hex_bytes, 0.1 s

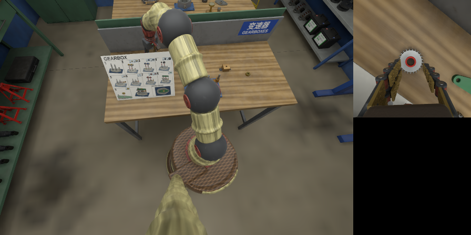R -187 752 780, -12 99 12, 70 0 71, 50. Camera 841, 0 93 36, 100 0 0

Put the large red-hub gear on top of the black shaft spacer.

7F67F380F8008008009EA
